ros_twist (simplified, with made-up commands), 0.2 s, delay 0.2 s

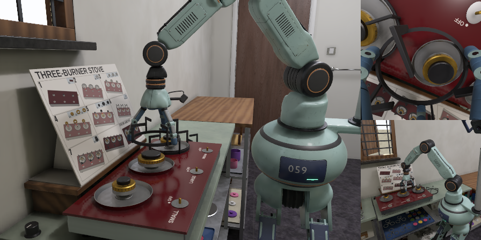R 213 -463 158, -1 -1 -100, 100 -1 -1, 142, tips 0 -78 147, 70 41 146, -71 42 146. Base. Camera 1031 -174 408, -94 -24 -23, -25 97 0

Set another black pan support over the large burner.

twist: {linear: {x: 0.052, y: 0.003, z: -0.117}, angular: {x: 0.00, y: 0.00, z: 0.00}}
gripper: {position: 0.130}
thumb: {thumb_x: 0.000, thumb_y: 0.000, thumb_z: 0.000}
index: {index_x: 0.000, index_y: 0.000, index_z: 0.000}
middle: {middle_x: 0.000, middle_y: 0.000, middle_z: 0.000}
cmd_vel: {linear: {x: 0.000, y: 0.000}, angular: {z: 0.00}}
